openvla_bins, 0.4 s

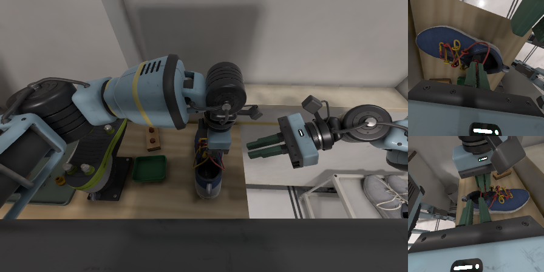R 119 35 403, -89 27 37, 0 -81 58, 14. L 26 39 462, -5 59 81, 1 81 -59, 4. Base. Head 0 54. Camera 1350, 0 -59 -81

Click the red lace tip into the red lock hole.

128 128 128 128 128 128 32 128 133 136 128 128 128 1 128 128 128 128 128
